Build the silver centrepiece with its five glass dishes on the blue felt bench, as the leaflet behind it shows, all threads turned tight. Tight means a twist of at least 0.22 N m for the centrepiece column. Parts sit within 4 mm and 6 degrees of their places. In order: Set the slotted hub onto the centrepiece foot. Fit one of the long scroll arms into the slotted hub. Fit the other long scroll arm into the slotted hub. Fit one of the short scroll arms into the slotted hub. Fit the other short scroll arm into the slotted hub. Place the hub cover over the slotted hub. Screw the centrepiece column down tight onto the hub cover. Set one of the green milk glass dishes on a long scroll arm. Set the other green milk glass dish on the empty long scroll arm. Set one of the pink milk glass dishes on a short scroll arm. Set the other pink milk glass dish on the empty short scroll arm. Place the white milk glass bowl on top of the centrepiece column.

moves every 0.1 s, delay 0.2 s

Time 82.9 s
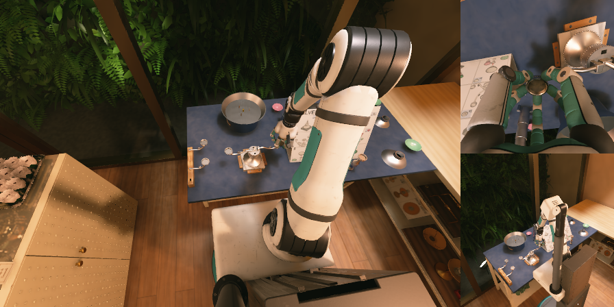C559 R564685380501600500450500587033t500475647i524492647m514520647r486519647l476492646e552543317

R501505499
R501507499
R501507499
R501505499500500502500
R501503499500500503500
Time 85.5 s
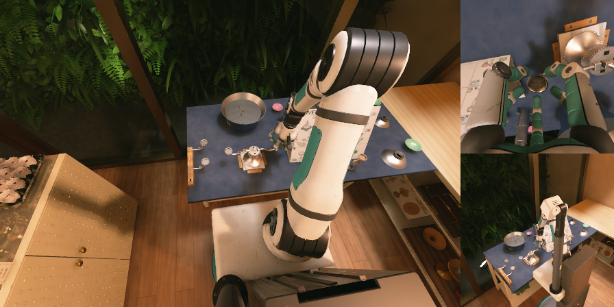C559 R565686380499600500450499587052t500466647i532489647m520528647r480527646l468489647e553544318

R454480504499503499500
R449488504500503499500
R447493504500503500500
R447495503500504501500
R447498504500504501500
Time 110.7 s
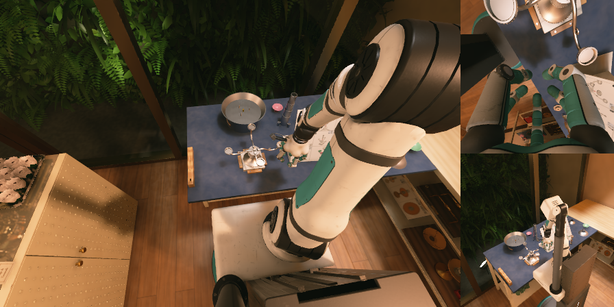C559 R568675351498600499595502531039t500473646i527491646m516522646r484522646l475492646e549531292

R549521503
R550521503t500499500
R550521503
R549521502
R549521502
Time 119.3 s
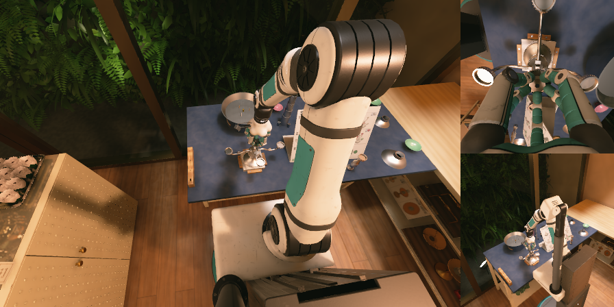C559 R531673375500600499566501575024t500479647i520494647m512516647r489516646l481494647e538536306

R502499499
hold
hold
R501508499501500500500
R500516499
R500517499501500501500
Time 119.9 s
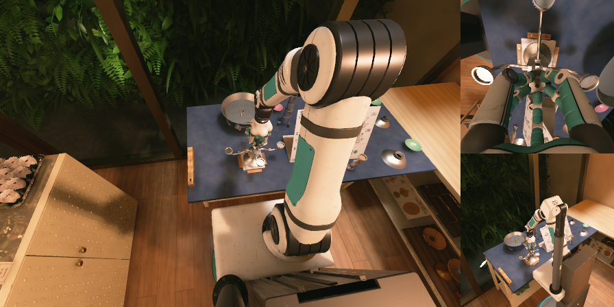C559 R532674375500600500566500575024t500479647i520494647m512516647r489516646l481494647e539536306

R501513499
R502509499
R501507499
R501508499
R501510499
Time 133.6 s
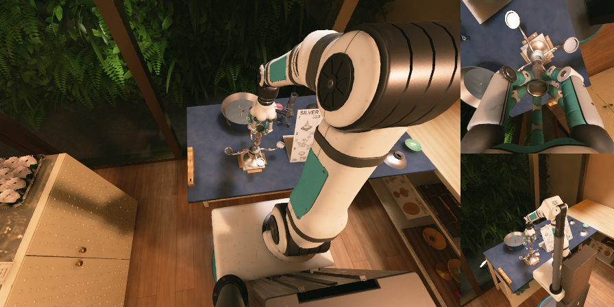C559 R532650375500600500402500478033t500476647i524492646m515520647r485520646l477492647e540531292

R501506499501500501500
R501505499
R501503499
R501503499
hold
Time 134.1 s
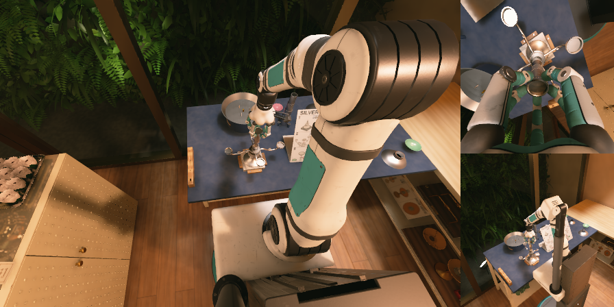C559 R531656375499600500402499478033t500476647i524492646m515520647r485520646l477492647e540531294

hold
R502500500500521500500
R502500500500543500500
R502500499499552500500
R501500499499552500500i486506493m491485491r507487493l515506492
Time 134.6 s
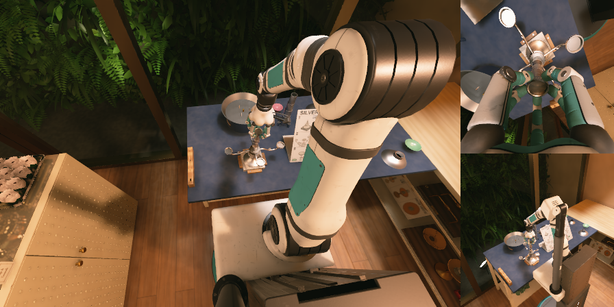C559 R531657375499600500401499489033t500476646i524493646m515520647r486520647l477492647e540532295

R501500500500552500500
R502500500500552500500
R502500500500552501500
R501500500500552501500
R501500500500552500500
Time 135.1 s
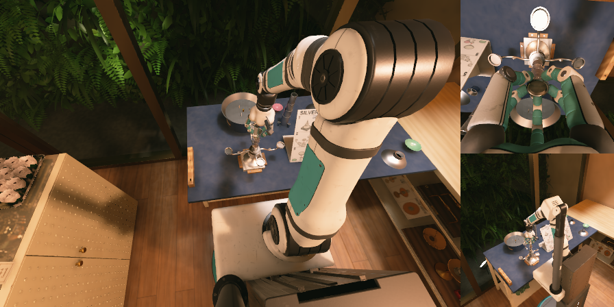C559 R532657375500600500434500575033t500476646i524492646m515520647r486520646l477493646e540532295

R501500500500552500500
R501500500500552500500
R502500500500553501500
R502500500500553501500
R502500500500552500500
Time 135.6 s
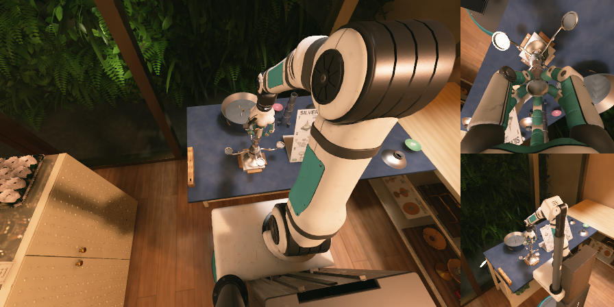C559 R531657375500600500524500597033t500476647i524492646m515520647r486520646l477493646e540532295

R501500500500552500500
R501500500500552500500
R502500500500552501500
R502500501500552501500
R502500500500552500500
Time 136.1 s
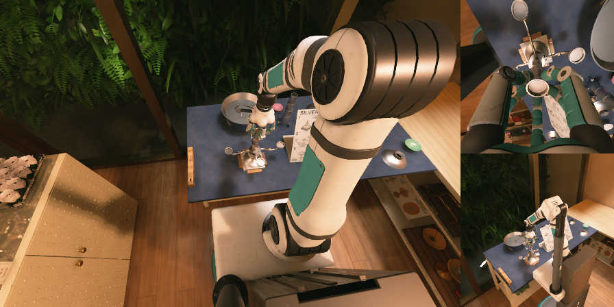C559 R531657375499600500594500535033t500475647i524492646m515520646r486520646l477493646e540532295

R502500500500552500500
R502500500500552500500
R502500500500552500500t500512494i486508493m490486492r506488494l516505492
R502500500500552500500
R502500500500549500500
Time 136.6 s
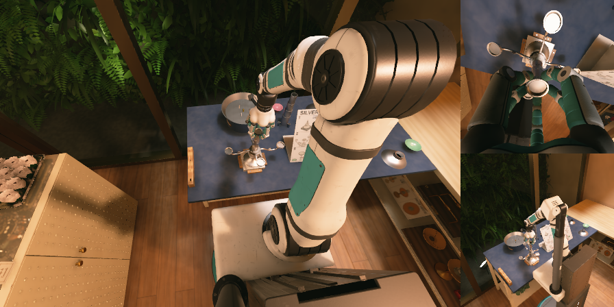C559 R531657375499600501583501444033t500475647i524492646m515520646r486520646l477492647e540531295

R502500500500531500500
hold
hold
R502500499500500500500i487506493m492485492r508487493
hold
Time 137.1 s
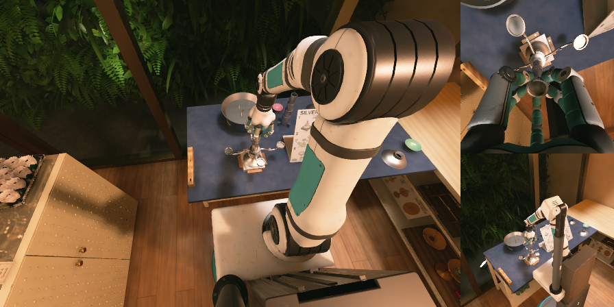C559 R531657375500600501531501405033t500476646i524493646m514521646r485520646l477492647e540532295

hold
Rt500509496i490504495m494488494r506490495l512505494
Rt500503499i497502499m498496499r502497499l504502499
Rt500499500i501500500m500501500r500501500l500499500
hold
Rt500499500i501500500m501500500r500501500l500500499
Rm501500500r499500500l500500499
Rt500497500i503499500m502502500r498502500l498500500
Rt500493500i506498500m505505500r496505500l493498500
Rm504505500r497505500l493498500
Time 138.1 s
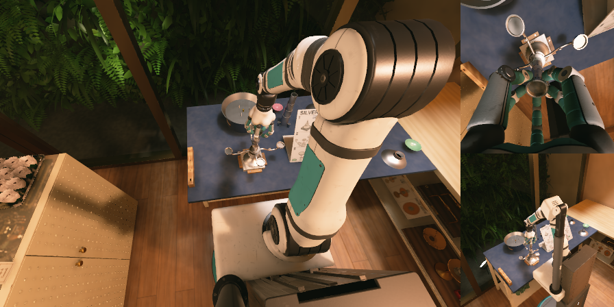C559 R531657375500600501530501405038t500474647i525492646m515522647r483522647l474491647e540532295

Rm503503500l495499500
Ri502499500r500502500l499500500
hold
hold
R501498499
R501498498500496500500
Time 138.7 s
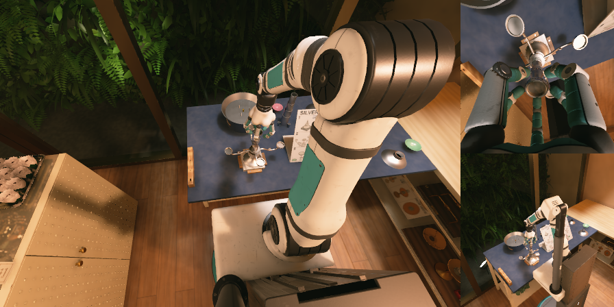C559 R532657375500600501531501405050t500467647i531490646m519527647r480527647l468489647e540532295

R501498498500478500500
R501499498500459500500
R501499499500450500500
R501499499500448500500
R501499499500447500500
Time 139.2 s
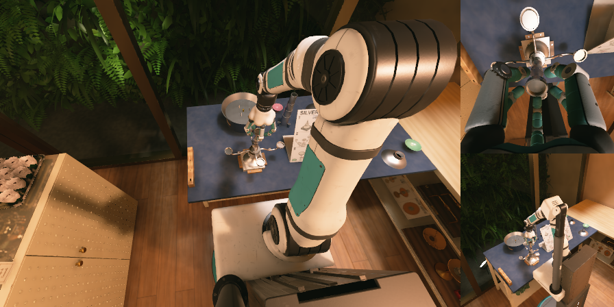C559 R532657375500600500566500425050t500467647i531490646m519527647r480527647l468490647e540531295

R501499499500447500500
R501499499499447500500
R501499499499448500500
R501500500500448500500
R501500500500447501500
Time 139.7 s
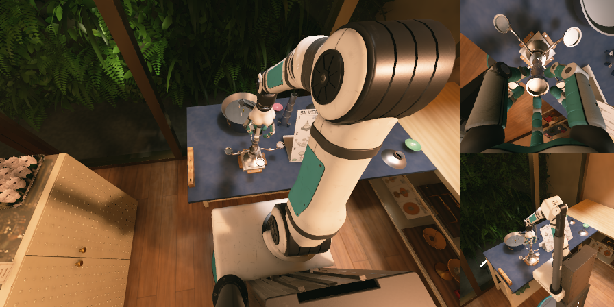C559 R532657375500600499599500512050t500467647i531490646m519527647r481527647l468490647e540532295

R501499499500447501500
R501499499500448500500
R501499499500448500500
R501499499500447500500
R501499499500447500500
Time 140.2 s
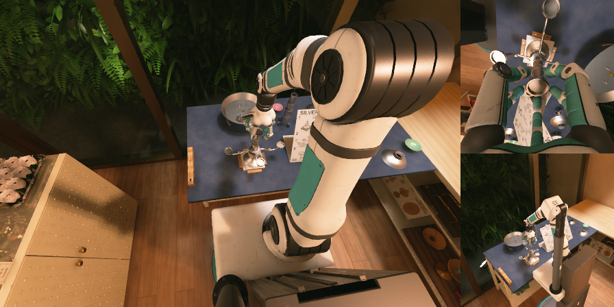C559 R532657375500600499546500589050t500467647i531490646m519527647r481527647l468490647e540532295

R501499499500447500500
R501499499500448500500
R501499499500448500500
R501500499500447500500
R501500499500447500500
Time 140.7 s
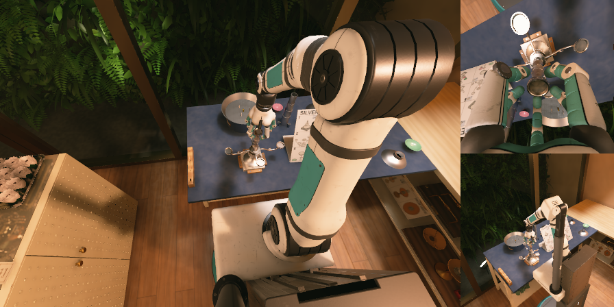C559 R532657375501600500453501588050t500467647i531490646m519527647r481527647l468490647e540532295

R501499499500447500500
R501499499500448500500
R501499499500448500500
R501499499500447500500
R501499499500447500500
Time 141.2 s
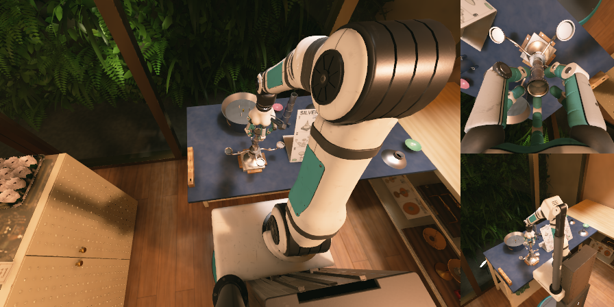C559 R532657375501600500401501510050t500467647i531490646m519527647r481527647l468490647e540532295

R501499499500448500500
R501499499500448500500
R501499499500447500500
R501499499500447500500
R501499499500451500500
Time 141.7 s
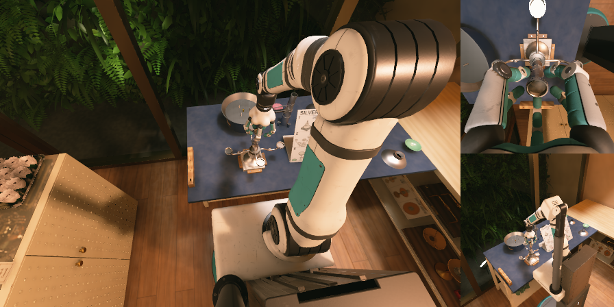C559 R532657375500600500436501423050t500467647i531490646m519527647r481527647l468490647e540531295

R501499499500469501500
hold
hold
R501500499500500500500t500502500i499500500m499498500r501498500l502501500
Rt500506500i495501500m497495500r503495500l505502500
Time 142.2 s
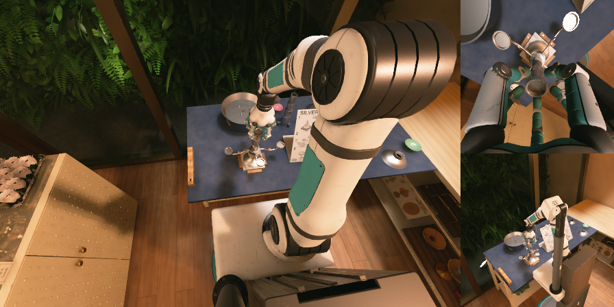C559 R532657375499600500487500401050t500467647i531490646m519527647r481527647l468490647e540532295

Rt500509500i492502500m495493500r505493500l508503500
Rt500510500i490503500m495494500r507491500l510503500
Rt500505500i495502500m496495500r504495500l506502500
Rt500500499i495502500m499499499r501499499l500500499
Rt500505498i496502498m496495497r504494497l507502497
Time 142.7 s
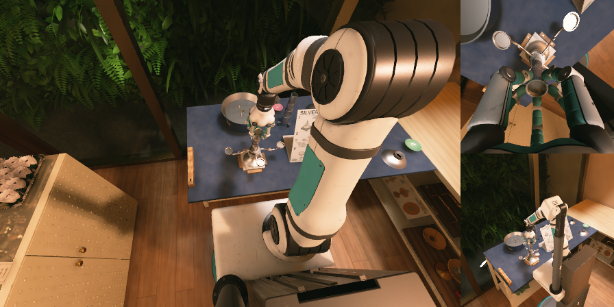C559 R531657375500600500487500401036t500475648i524492647m516521648r485521648l475492648e540532295

Rt500510496i490503495m493490494r507489494l513504494
Rt500512495i487504493m491488493r510486492l516505492
Rt500510496i490503495m492490495r508489494l513504494
R501499498500504500500
R501499498500522500500t500509496
R501499498500541500500
R501499499500550500500t500511495i488504494m491489494r508487493l514504494
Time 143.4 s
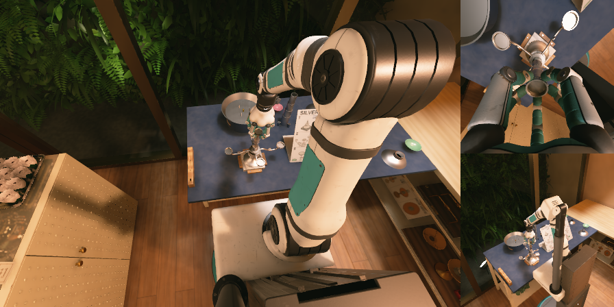C559 R531657375500600500482500402034t500475647i523492647m515520647r485521647l476492647e540532295

R501499499500552500500i487505494m490488493r509486493l516504493
R501499499500553500500t500513494i486505492m489487492r510485491l517504492
R501499499500553500500
R501499499500553500500m490487492l517505492
R502498499500553500500t500512494
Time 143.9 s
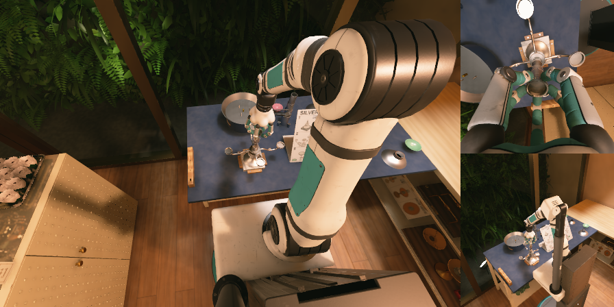C559 R531657375500600500410500456034t500476647i523493646m515520647r485520647l476492647e540531295

R502498499500552500500
R502498499500552500500
R502498499500553500500
R502498499500553500500
R502498499500553500500
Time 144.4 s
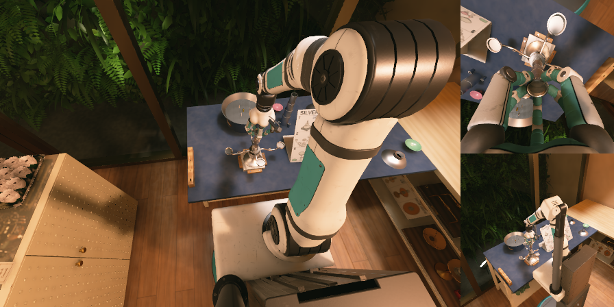C559 R532657375500600500413500549034t500476647i523493646m515520647r485521647l476493647e540531295

R502498499500553500500
R502498499500552500500
R502498499500552500500
R502498499500553500500
R502498499500553500500i485505493m488487492r508484492l516503493
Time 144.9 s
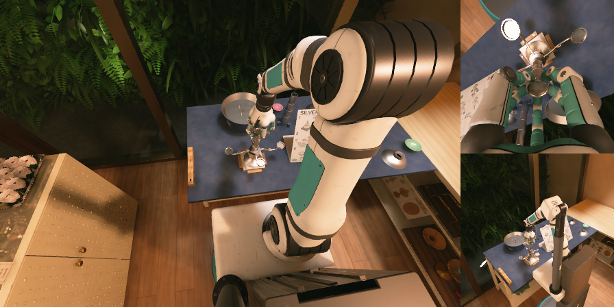C559 R532657375501600500491500600034t500476647i523492646m515520647r486521647l476493647e540532295

R502498499500553500500
R502498499500552500500
R502499499500552500500
R502499499500553500500
R502498498501553500500
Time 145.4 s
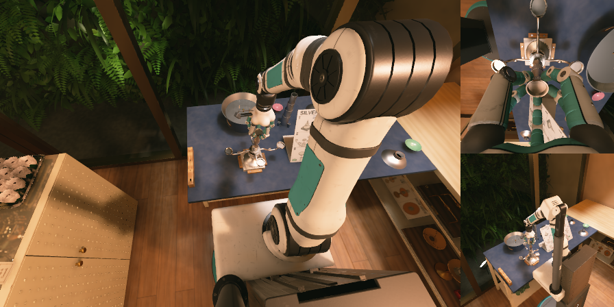C559 R531657375500600499577500564034t500476647i523492646m515520647r486520647l476492647e540532295

R502498498501553500500
R502499498500553500500
R502499498500553500500
R502498498500552500500
R502498498500552500500
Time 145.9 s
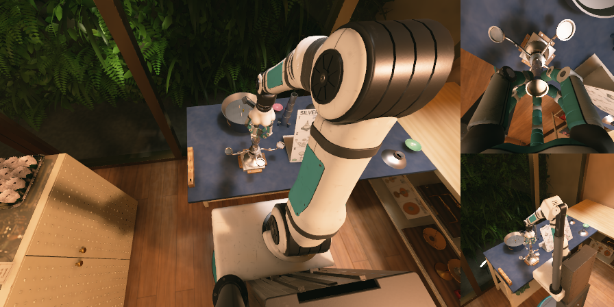C559 R531657375500600500596500471033t500475647i523492646m515520647r485520647l476492647e540532295

R502499498500553500500
R501499498500549500500r509486492l517505491
R501498499500531500500
R501498499500512500500
Rt500511495i488504494m491489493r508488494l515504493
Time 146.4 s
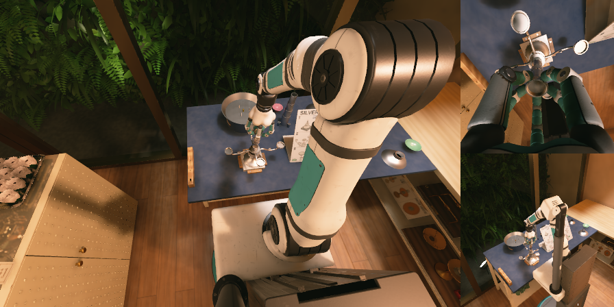C559 R531657375500600500536500407033t500475647i523492646m514520647r485520647l476492647e540532295

Rt500509496i490503495m493491495r507490495l512504494
hold
hold
Rt500510496l513504494
R501498498
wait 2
Rt500505498i495502498m496495498r504495498l507502498
Rt500500499i499500500m499500500r500499500l500501500
Rt500499500i501500500m500501500r500501500l499500500
R501498499m500501500r500501500
Rt500500499i501500499m501501499r500501499l500500499
Rt500499499r499501499l499500499
Rt500496499i505499499m503504499r497504499l496499499
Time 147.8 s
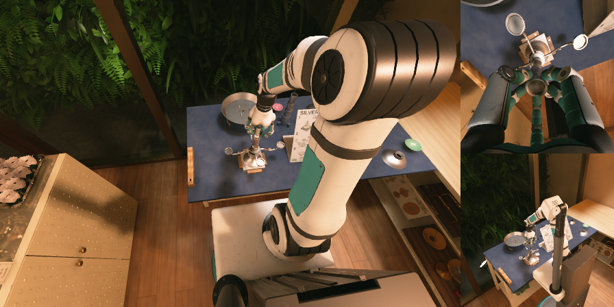C559 R532657375500600500532500405037t500473648i525491647m515521647r484521648l474491648e540531295

Rt500493500i507498500m504506500r496506500l494498499
Rt500495500m503505500r497505500l495499500
Rt500498500i503499501
Rl499500500
R500498498
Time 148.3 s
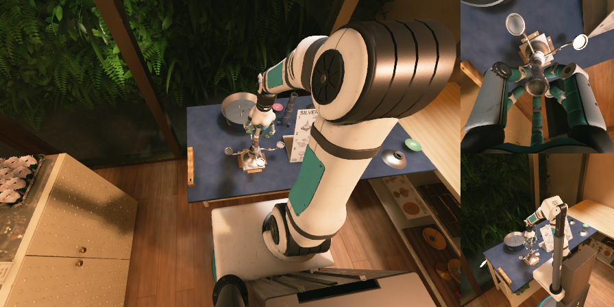C559 R532657375500600500532500405050t500466647i531489646m519527647r480527647l468490647e540532295

R500498498500488500500
R500498498500468500500
R501499499500453500500
R501499499500448500500
R501499499500448500500
R501499499500448501500
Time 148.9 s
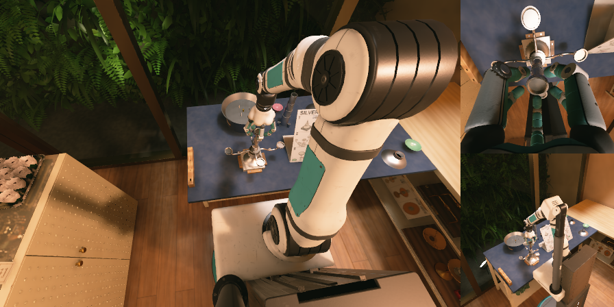C559 R531656375500600500567500425051t500467647i531489647m519527647r480527647l468490647e540531294

R501499499500447501500
R501499499500447500500
R501499499500448500500
R501500499500448500500
R501500499500448500500
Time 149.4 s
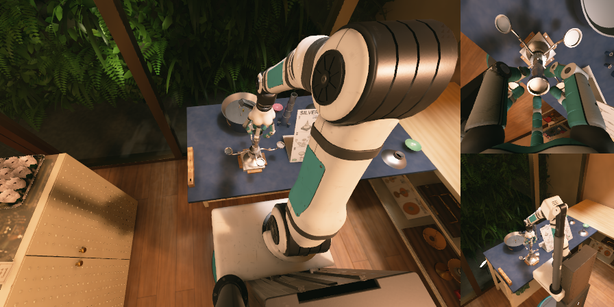C559 R531656375500600500599500513051t500467647i531489647m519527647r480527647l468490647e540531294

R501499499500447500500
R501499499500447500500
R501499499500448500500
R501499499500448500500
R501499499500447500500
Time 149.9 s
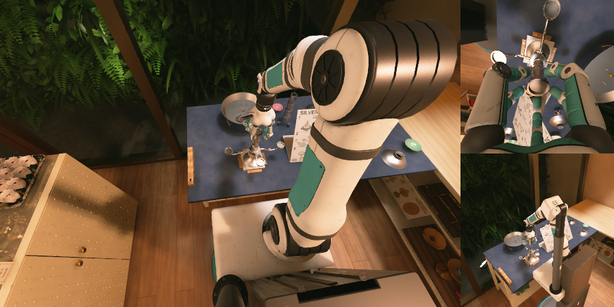C559 R531656375500600500545500589051t500467647i531489647m519527647r480527647l468490647e540531294

R501499499500447500500
R501499499500448500500
R501499499500448500500
R501499499500448500500
R501500499500448500500
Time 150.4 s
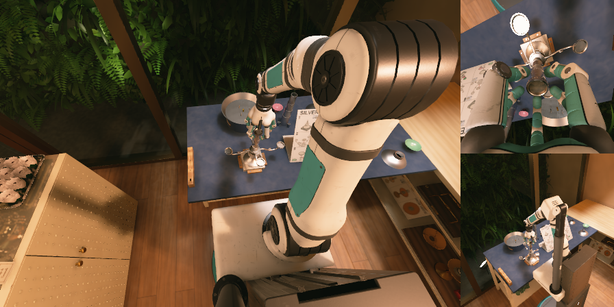C559 R531656375501600500452500588051t500467647i531489647m519527647r480527647l468490647e539531294

R501500499500447500500
R501499499500447500500
R501499499500448500500
R501499499500448500500
R501499499500448500500
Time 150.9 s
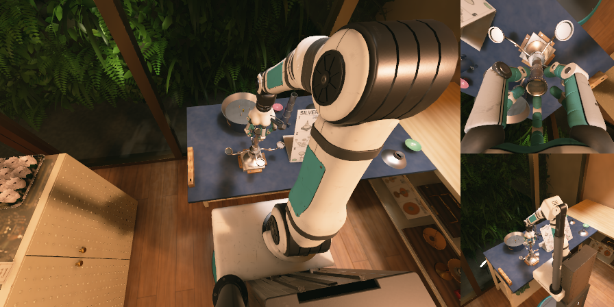C559 R531656375500600500400500510051t500467647i531489647m519527647r480527647l468490647e540531294

R501499499500448500500
R501499499500447500500
R501499499500447500500
R501499499500448500500
R501499499500459500500
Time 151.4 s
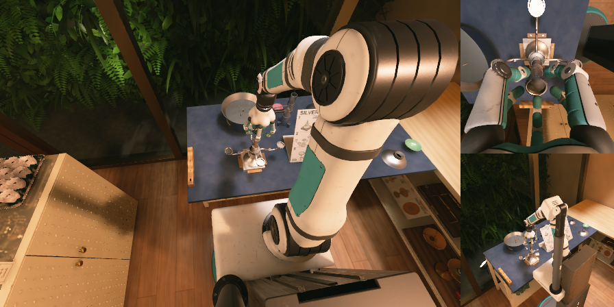C559 R531656375500600500436500424051t500467647i531489647m519527647r480527647l468490647e540531294

R501499499500480501500
R501499499500495501500
hold
Rt500504500i496502500m498497500r502497500l503501500
Rt500507500i493503500m496494500r504494500l507502500
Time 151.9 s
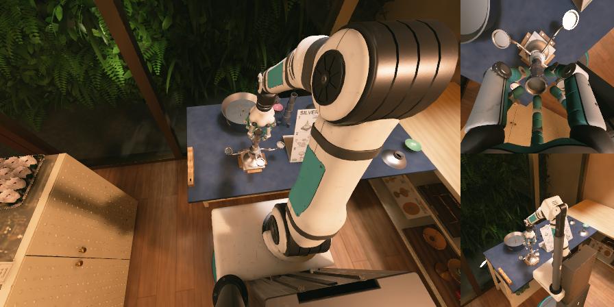C559 R531656375499600500487500401051t500467647i531489647m519527647r480527647l468490647e540531294

Rt500510500i490503500m494492500r506492500l510503500
Rt500505500i494502500m496494500l510503500
R501500499t500499500i494502500m497496500r503495500l505502500
Rt500504498i496501498m498497499r502498499l503501498
Rt500509497i490503495m495493496r505493496l509503495
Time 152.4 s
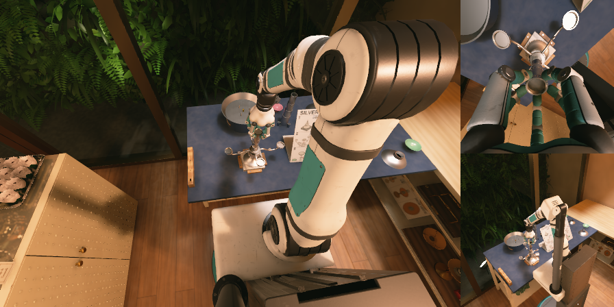C559 R531656375499600500487500401036t500473648i525492648m515521647r485521647l475492647e540531294

Rt500513495i485505492m492488493r508489493l515505492
R501500499500511500500t500513494i483505491m491487492r509488492l517505492
R501499498500532500500
R501499498500547500500
R501499498500552500500l516503492
R501499498500553500500
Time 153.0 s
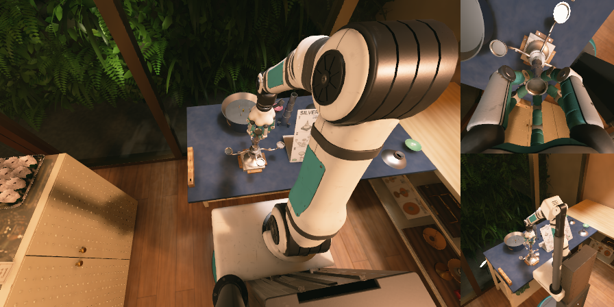C559 R531656375499600500457500409033t500474647i523492647m514519646r486519646l476493647e540531294

R501499498500553500500
R501499498500552500500
R501499498500552500500
R501499498499553500500
R501499498499553500500t500512495i485505493m490488493r509487493l517502492
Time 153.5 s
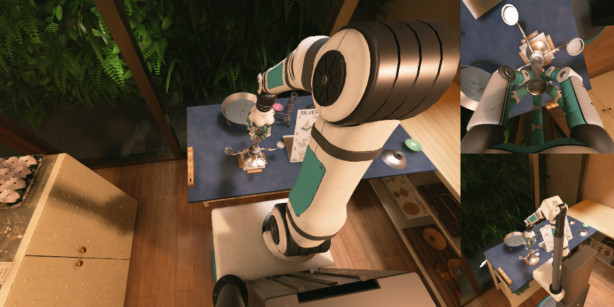C559 R531656375500600501401500484033t500474647i523492647m514519646r486520646l476493647e540531294

R502499498500553500500
R502499498500553500500
R501499498500552500500
R501499498499552500500
R502499498500553500500
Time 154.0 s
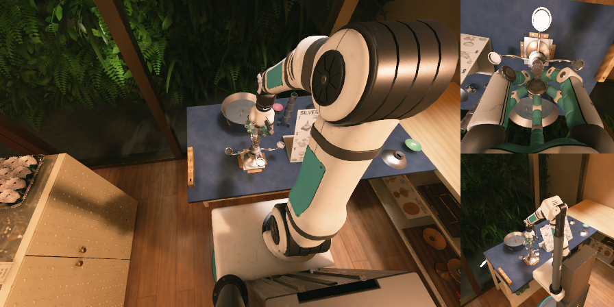C559 R531656375501600501431500573034t500475647i523494647m514520647r485520647l476493647e540531294

R502499498500553500500
R501499497500552501500
R501499497500552501500
R501499497499553500500
R501499497499553500500
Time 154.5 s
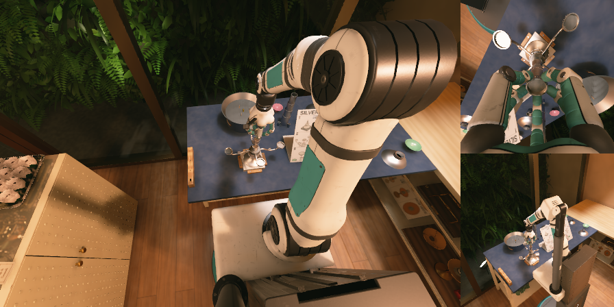C559 R531656375500600500521500598034t500475647i523494647m514521647r485520647l476493647e540531294

R501500498500553500500
R501500497500553500500
R501499497500552500500t500511495i484503492m490486491r509486492
R501499497500552501500
R501500497500553501500
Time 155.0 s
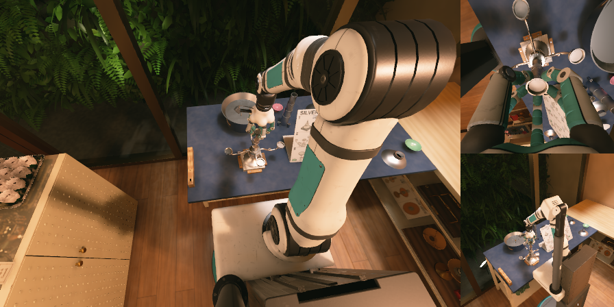C559 R531656375500600500593500538034t500475647i524493647m514520647r486520647l476493646e539531294

R500499497499553500500
R500499498499553500500
R500499498500553500500
R500499498500553500500
R500499498500552500500
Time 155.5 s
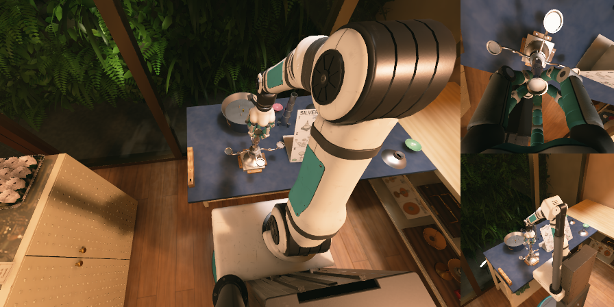C559 R531657375500600500583500445033t500474647i524492647m515519646r486519646l476493646e539532294

R500499498500541500500
R500499498500520500500i484506492m489488492r508488493l516501493
hold
hold
R500499499500500500500t500509496i488504494m492491494r506491495l512501494
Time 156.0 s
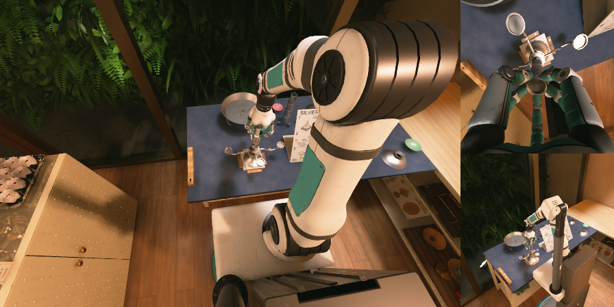C559 R531657375500600500532500405033t500474647i524492647m514519646r486519646l476492647e540531294

Rt500503498i496501498m497497498r502497498l504501498
Rt500499500i500499500m501500500r500501500l499500500
Ri501500500
Rt500499500m500501500r500501500
Ri501500500m500501500r499500500l499499500
Rt500497500i502499500m501502500r498502500l497499500
Rt500494500i507497500m504506500r496505500l494498500
Rt500495500i506498499r496505500
Rt500498500i504499499r497504500
